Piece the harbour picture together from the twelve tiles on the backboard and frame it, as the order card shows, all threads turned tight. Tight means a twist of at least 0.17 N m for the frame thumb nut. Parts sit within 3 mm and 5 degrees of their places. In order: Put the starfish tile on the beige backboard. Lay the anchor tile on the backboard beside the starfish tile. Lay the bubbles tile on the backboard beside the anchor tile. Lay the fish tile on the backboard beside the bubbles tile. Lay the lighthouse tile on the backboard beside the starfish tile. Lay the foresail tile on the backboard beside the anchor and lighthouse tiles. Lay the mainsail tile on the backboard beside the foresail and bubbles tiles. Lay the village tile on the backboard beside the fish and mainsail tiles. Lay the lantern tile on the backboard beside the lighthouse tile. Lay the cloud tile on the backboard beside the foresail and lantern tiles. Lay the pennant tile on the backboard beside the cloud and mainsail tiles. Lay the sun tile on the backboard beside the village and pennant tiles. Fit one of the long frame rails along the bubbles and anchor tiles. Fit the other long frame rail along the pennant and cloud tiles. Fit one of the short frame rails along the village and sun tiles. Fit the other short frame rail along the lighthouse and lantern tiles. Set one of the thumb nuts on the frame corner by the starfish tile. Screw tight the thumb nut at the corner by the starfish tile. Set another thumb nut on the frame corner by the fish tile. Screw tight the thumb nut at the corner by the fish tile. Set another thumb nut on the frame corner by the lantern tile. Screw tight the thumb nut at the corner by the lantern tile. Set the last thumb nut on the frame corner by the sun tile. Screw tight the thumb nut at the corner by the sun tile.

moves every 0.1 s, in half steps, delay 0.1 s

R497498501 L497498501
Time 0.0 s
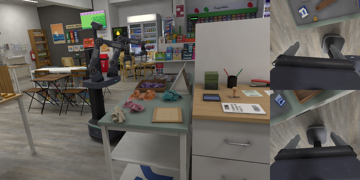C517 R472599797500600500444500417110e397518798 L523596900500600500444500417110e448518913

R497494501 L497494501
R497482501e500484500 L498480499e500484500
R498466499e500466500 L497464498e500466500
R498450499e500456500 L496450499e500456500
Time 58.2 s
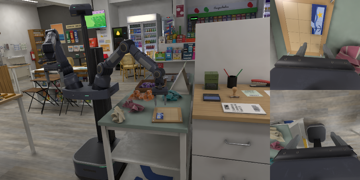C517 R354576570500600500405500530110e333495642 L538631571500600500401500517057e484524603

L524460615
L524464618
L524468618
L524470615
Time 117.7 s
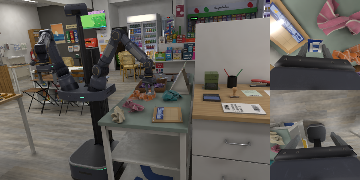C517 R345576559500600500405500531110e326495634 L521619594500600500436500577049e469505616

B530502500
B525502500
B522501500
B517501500
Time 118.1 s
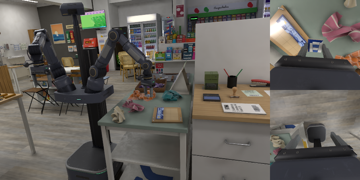C517 R342576548500600500405500531110e322495622 L518619582500600500436500577049e465505603

B513501500
B508501500
B504500500
hold
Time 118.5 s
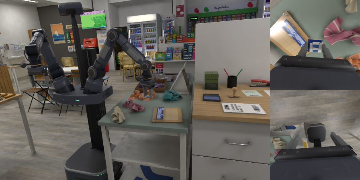C517 R341576543500600500405500531110e321495616 L516619578500600500436500577049e464505597

hold
hold
hold
L501498498500502500500
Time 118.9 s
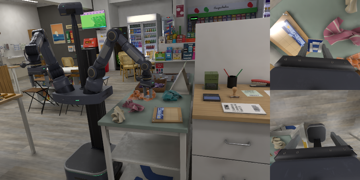C517 R341576543500600500405500531110e321495616 L516619578500600500436500577049e464505597

L506498494500506500500
L519502479500516500500
L533506462500526500500
L546512442500540500500
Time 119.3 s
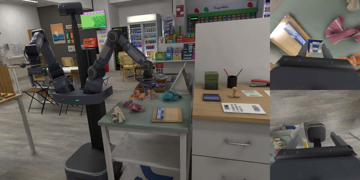C517 R341576543500600500405500531110e321495616 L520619573500600500445500583049e467508595

L557520430498550499500
L560528425498552499500
L564536420498554499500
L563544422498554499500
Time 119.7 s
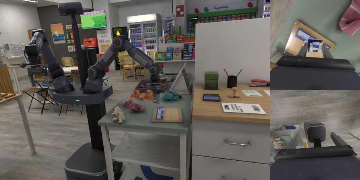C517 R341576543500600500405500531110e321495616 L533625557500600500479500598049e477521587

L560550425498552499500
L552548436499544497500
L540538452499534497500
L523524472498522499500
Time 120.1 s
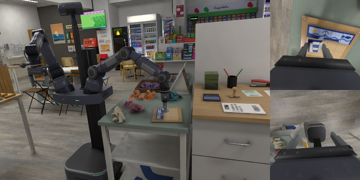C517 R341576543500600500405500531110e321495616 L544636543500600500512500599049e485540580

L512512486498510499500
hold
hold
L501496503500500500500
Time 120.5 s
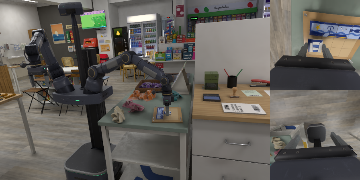C517 R341576543500600500405500531110e321495616 L546638541500600500516500599049e486543579

hold
hold
L498498503
hold
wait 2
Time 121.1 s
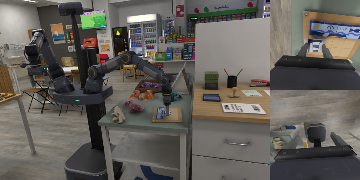C517 R341576543500600500405500531110e321495616 L546637541500600500516500599049e487544579

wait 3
L498500503
L498504503
L498510503
L498518503
L497526501
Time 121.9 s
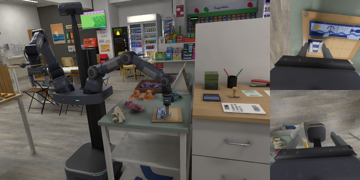C517 R341576543500600500405500531110e321495616 L546640541500600500516500599049e487545579

L497528501
L497520501
L495514504
L495506504
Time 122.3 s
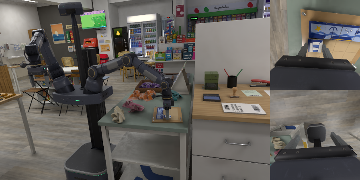C517 R341576543500600500405500531110e321495616 L545645541500600500516500599049e488548579

L495502504
hold
L499500502
hold
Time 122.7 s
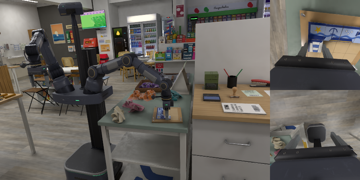C517 R341576543500600500405500531110e321495616 L545646541500600500516500599049e488548579

hold
hold
L499498502500500500510
L499498502500500500508
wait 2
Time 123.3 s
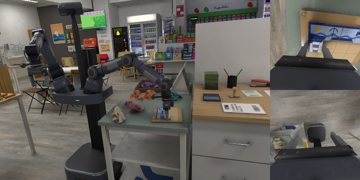C517 R341576543500600500405500531110e321495616 L545646541500600500516500599057e488548578

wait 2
L498494503
L498490503
L501482503
L499470502
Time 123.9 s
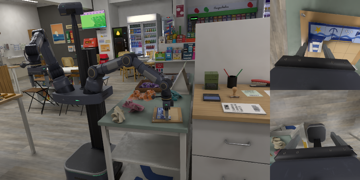C517 R341576543500600500405500531110e321495616 L545645541500600500516500599057e487547579

L498462506500496500500
L497460512500490500500
L496462524500474500500
L495462540499452502500
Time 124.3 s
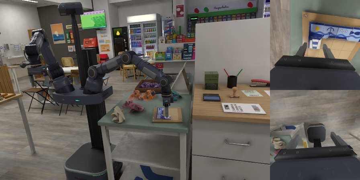C517 R341576543500600500405500531110e321495616 L545639542500600500513500599057e486543580

L492460558499432502500
L492456569500420500500
L491456574500414500500
L490460573500412500500
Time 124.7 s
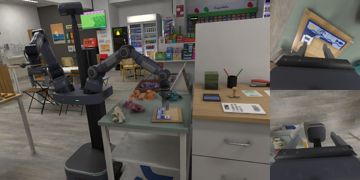C517 R341576543500600500405500531110e321495616 L544631553500600500468500595057e483532584

L490462575502410501500
L490464575502410501500
L491470567500420500500
L492476558500432500500
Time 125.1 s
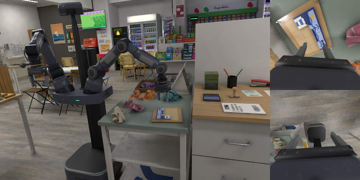C517 R341576543500600500405500531110e321495616 L542623568500600500417500556057e479522589

L495484543500450500500
L497492527500470500500
L498496513500486500500
hold
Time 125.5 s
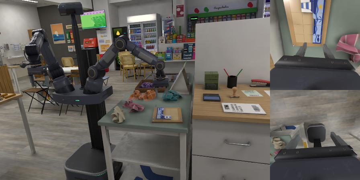C517 R341576543500600500405500531110e321495616 L541619577500600500402500520057e476518591

hold
hold
B499500500
B495499500
B488499500
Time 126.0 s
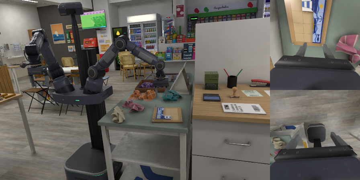C517 R341576543500600500405500531110e321495616 L541619577500600500402500519057e476518591

B481498500
B475498500
B470497500
B464496500
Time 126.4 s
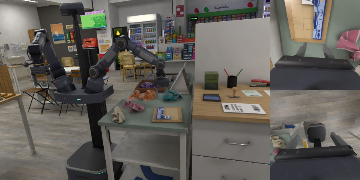C517 R343576552500600500405500531110e323495627 L543619586500600500402500519057e479518602

B459495500
L498496503 B454495501
B448495501
B443495500
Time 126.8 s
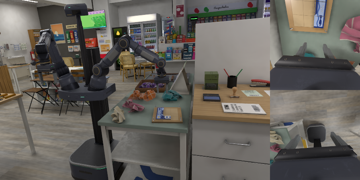C517 R347576569500600500405500531110e327495645 L547619604500600500402500519057e483518621

B440494500
B436493500
B434493501
B431493501
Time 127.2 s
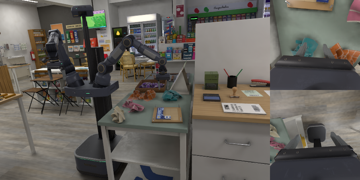C517 R352576592500600500405500531110e331495665 L552619626500600500402500519057e487518640

B429493501
B426492500
B424492500
B425492500
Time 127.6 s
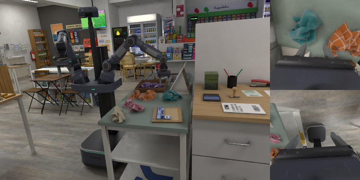C517 R359576625500600500405500531110e339495702 L559619660500600500402500519057e495518678

B424493501
B427493501
B426492501
B427492500
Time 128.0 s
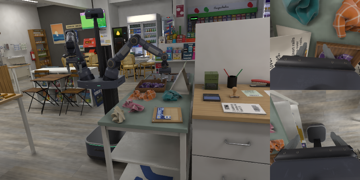C517 R366576656500600500405500531110e346495733 L566619691500600500402500518057e502518709

B429493500
B433493500
B436493501
B440494501
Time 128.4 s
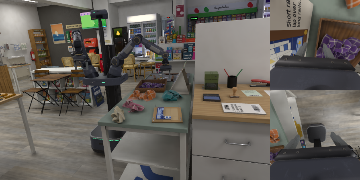C517 R371576682500600500405500531110e351495755 L571619717500600500402500518057e506518731

B444495500
B449495500
B454495500
B458495500
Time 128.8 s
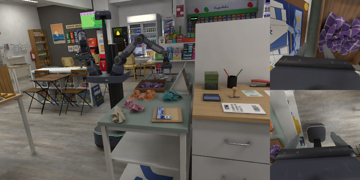C517 R377576706500600500405500530110e356495778 L576619742500600500402500518057e511518755

B463496500
B469497501
B475498501
B481498500
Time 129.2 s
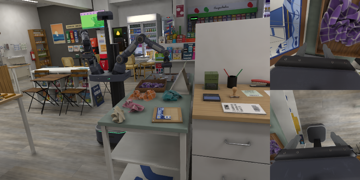C517 R380576722500600500405500530110e359495794 L579619757500600500402500518057e515518771

B488499500
B494499500
hold
hold
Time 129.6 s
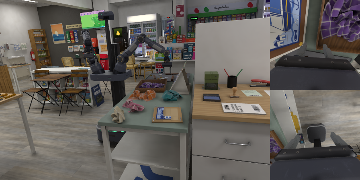C517 R381576728500600500405500530110e360495800 L581619763500600500402500518057e516518776

hold
hold
L497498508500496500500
L497498515500490500500
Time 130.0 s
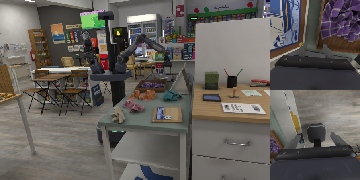C517 R381576727500600500405500530110e360495800 L581619763500600500402500518057e516518776

L496500534500476500500
L494502556500462500500
L491506581500444500500
L489510599500430500500
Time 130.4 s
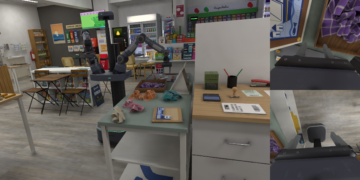C517 R381576727500600500405500530110e360495800 L580620769500600500400500502057e515517778

L488518608498422499500
L487524609498422499500
L487530612500420500500
L488536608499422502500
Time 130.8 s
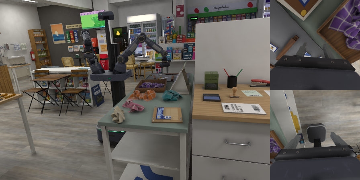C517 R381576727500600500405500530110e360495800 L577624794501600500417500443057e518517783

L488542608499422502500
L488546603500426500500
L491540588500438500500
L492534569500452500500
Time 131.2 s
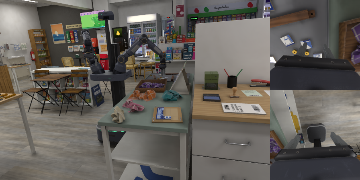C517 R381576727500600500405500530110e360495800 L575634815500600500460500408057e525524788

L494522544500470500500
L495510521500486500500
L498502506501494498500
hold
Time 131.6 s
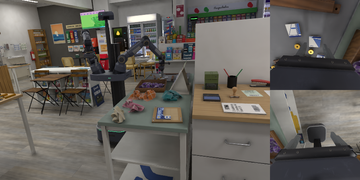C517 R381576727500600500405500530110e360495800 L575638823500600499478499402057e527526790

hold
hold
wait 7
L497502501
L497504501
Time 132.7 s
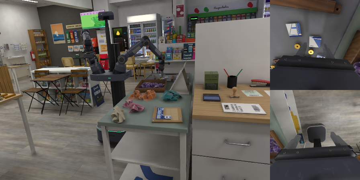C517 R381576727500600500405500530110e360495800 L575638823501600500479500402057e527526790

L496512499499500502500
L496520502
L498528503
L499532502
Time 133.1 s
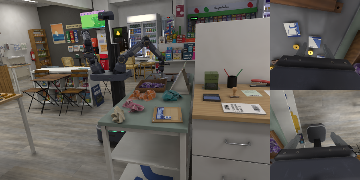C517 R381576727500600500405500530110e360495800 L574641823500600500479500402057e529529791

L498530499
L499524502
L499514502
L499506502
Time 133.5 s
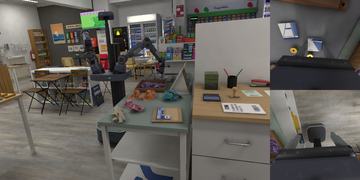C517 R381576727500600500405500530110e360495800 L574647823500600500479500402057e530532791

hold
hold
hold
L499498502500500500486
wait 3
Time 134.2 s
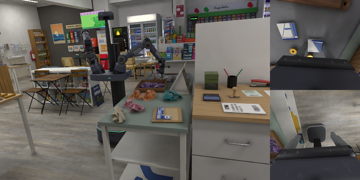C517 R381576727500600500405500530110e360495800 L574648823500600500479500402057e531533791

hold
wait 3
L499496502
L499490502
L499478502
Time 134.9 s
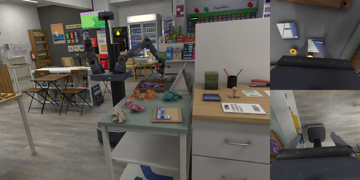C517 R381576727500600500405500530110e360495800 L574648823500600500479500402049e531532791

L499462502
L499452497500504500500
L498450492500510500500
L499456480500526500500
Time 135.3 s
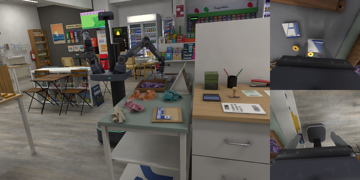C517 R381576727500600500405500530110e360495800 L574641823500600500478500402049e528528790

L503458463500548500500
L504460447500568500500
L505458436500582500500
L503458435500584500500
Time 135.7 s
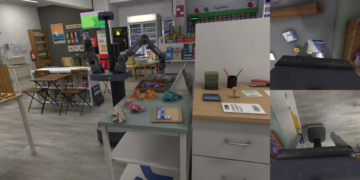C517 R381576727500600500405500530110e360495800 L575632815500600500448500415049e523521789

L505460431500588500500
L505462431500588500500
L505466431500588500500
L505470438497580501500
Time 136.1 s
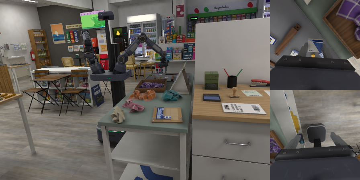C517 R381576727500600500405500530110e360495800 L576623799500600500404500470049e516514787

L506476448498568499500
L503484463500550500500
L500490478500530500500
L498494492500512500500
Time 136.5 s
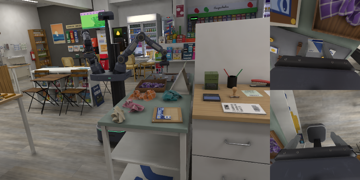C517 R381576727500600500405500530110e360495800 L577619789500600500401500512049e515513786

L498498499498504499500
hold
hold
hold
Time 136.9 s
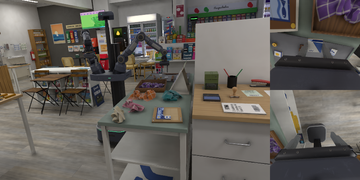C517 R381576727500600500405500530110e360495800 L577619788500600500402500518049e515513786

B501500500
B506501500
B512501500
B519502500
